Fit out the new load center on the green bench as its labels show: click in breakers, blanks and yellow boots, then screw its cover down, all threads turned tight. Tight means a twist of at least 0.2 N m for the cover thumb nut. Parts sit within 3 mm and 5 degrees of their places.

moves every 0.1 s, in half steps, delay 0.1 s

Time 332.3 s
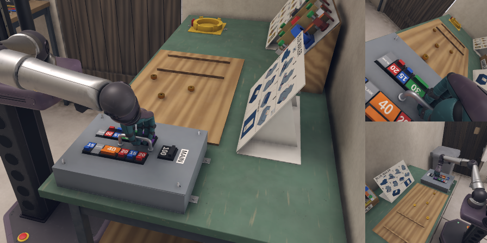C534 R470646437504600502514497599000t516545623i522551626m505542621r487547621l472551608e387588441

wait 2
R498498504t504530484i496471484m500496498l501498499
Rt501511496i498489496m500499499l500499500
Rt500499500i500501500m500501500r500501500l500501500
Rt499497499i500503500m499503500r500504500l500503500
Rt499495499i501504499m499506500r500506500l500506500
Rt498481500i501517499m499517503r499518500l500517501
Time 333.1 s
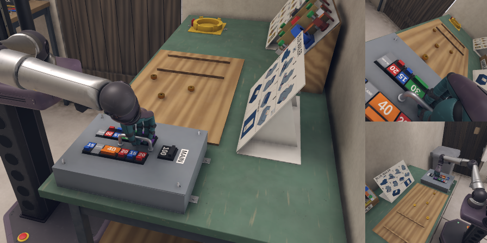C534 R471646437504600502514497599000t517542623i522555627m505543620r487548621l472552608e387588441

Rt498483501i500520498m499522504r500516501
Rt499489502i499512499m500518504r501510500
Ri499501499r501506500l501505500
Ri499497500
hold
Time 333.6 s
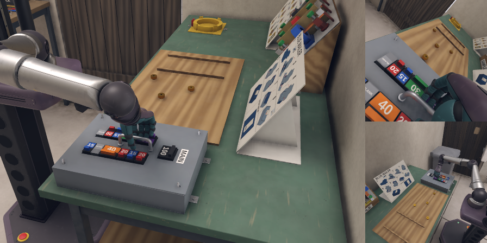C534 R470646437504600502514497599029t515525624i521571625m504567625r488566622l472569609e387588441

R497498501m500501500
hold
R497496501
R499494502
R499482502
R498468504
